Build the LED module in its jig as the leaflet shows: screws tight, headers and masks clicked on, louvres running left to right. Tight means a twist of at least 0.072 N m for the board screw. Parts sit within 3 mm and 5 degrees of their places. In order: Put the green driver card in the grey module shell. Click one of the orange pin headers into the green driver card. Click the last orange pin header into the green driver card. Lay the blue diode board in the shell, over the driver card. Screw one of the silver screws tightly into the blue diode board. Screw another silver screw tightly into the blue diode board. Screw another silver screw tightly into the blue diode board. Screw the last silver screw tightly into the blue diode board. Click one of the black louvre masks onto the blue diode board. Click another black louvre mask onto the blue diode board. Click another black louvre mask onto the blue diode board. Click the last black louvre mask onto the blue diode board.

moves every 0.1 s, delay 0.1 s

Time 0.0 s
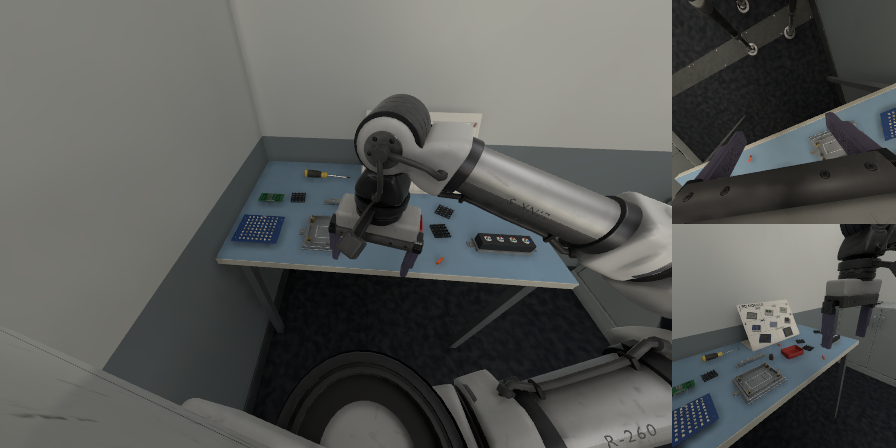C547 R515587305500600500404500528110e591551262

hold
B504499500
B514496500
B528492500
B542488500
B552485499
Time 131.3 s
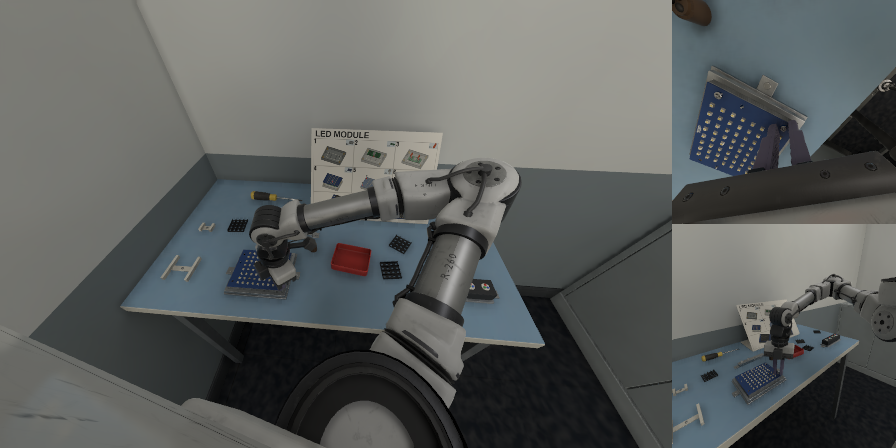C547 R463638322489599501577509436014e556557318

R500500500507440499500
R500500500506440499500e502509501
R500500500506440499500
R500501500507440499500
R500501500507441500500
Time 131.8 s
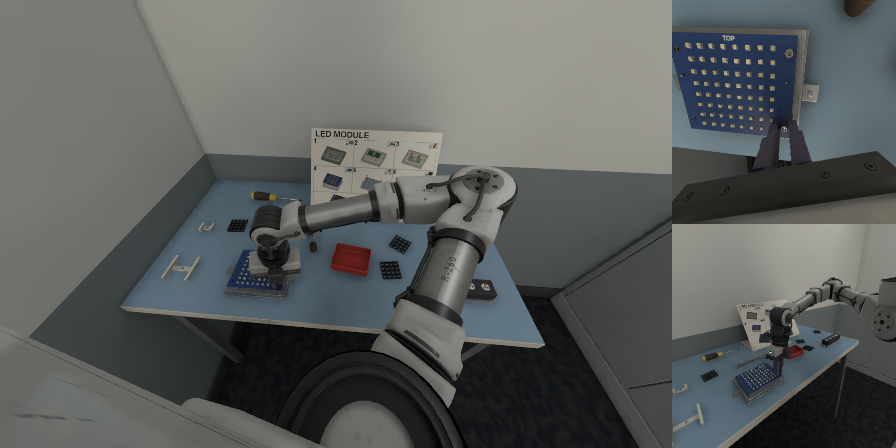C547 R462638322489599502590509542014e557560318

R500501499506441499500
R500500499506440499500
R500500500506440499500
R501500500507440499500
R501500500507440499500
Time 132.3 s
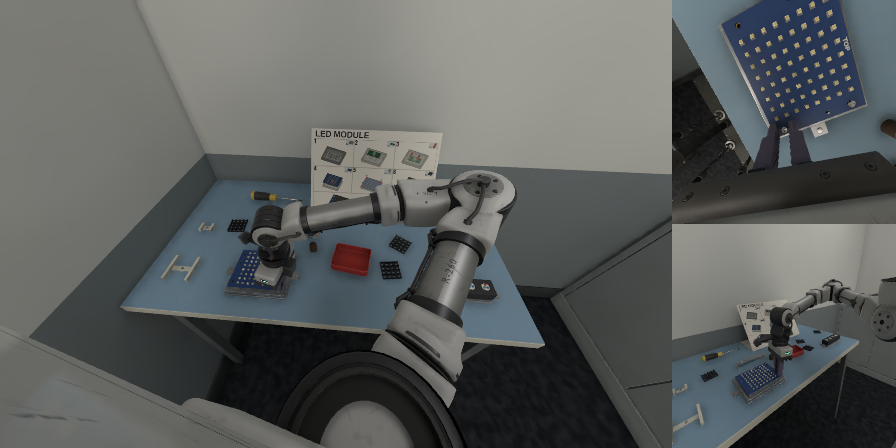C547 R463638322488599501503499600014e558562318

R500500500507441499500
R500500500506441499500
R500500500506440499500
R500500500507440499500
R500500500507440499500e500508501
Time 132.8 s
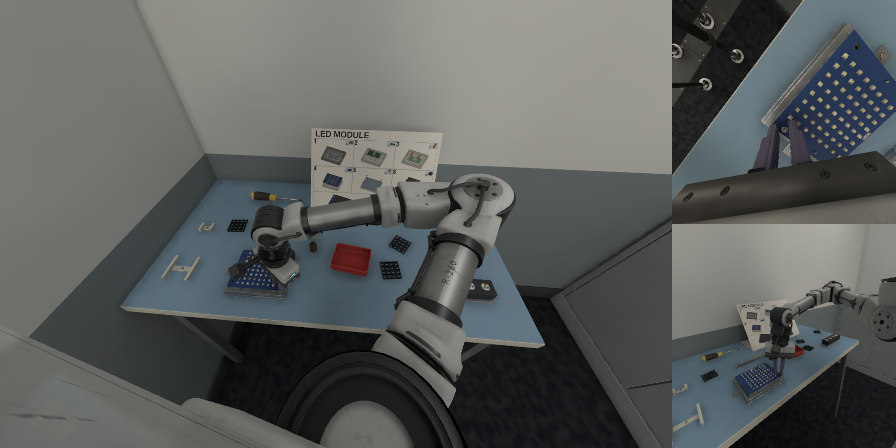C547 R463638322488599501412489546014e558564318

R500500500506440499500
R500501500506441499500
R500500500507441499500
R500500499506440499500
R500501500506440499497
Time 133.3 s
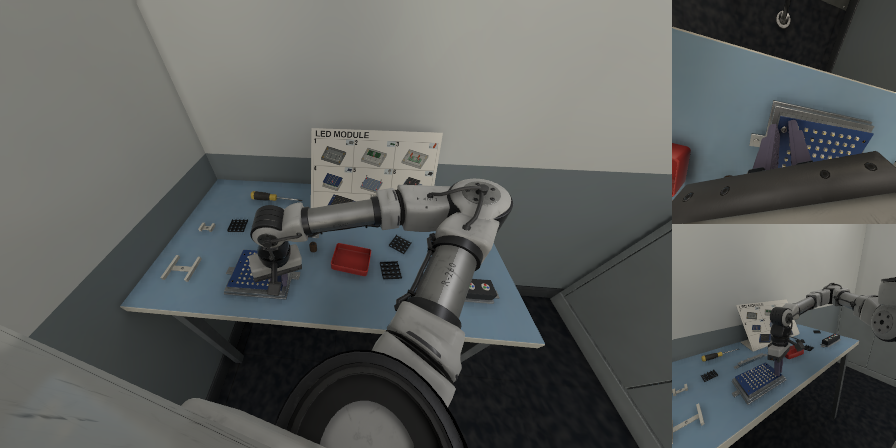C547 R463638322489599501420491441014e558566319

R500501500507440499500
R500501500506444499500
R500500500504465499500
hold
R500500500500498500497
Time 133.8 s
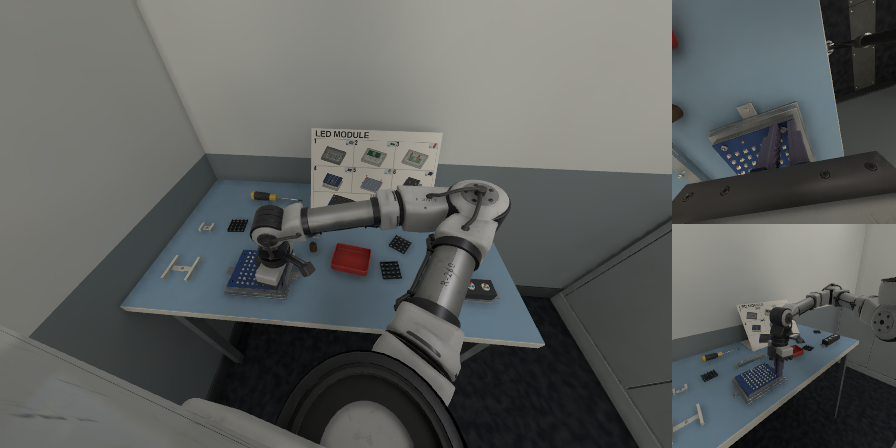C547 R463638322489599501482499402011e558567319

hold
R500500499500500500497
hold
hold
R500500500497525500500
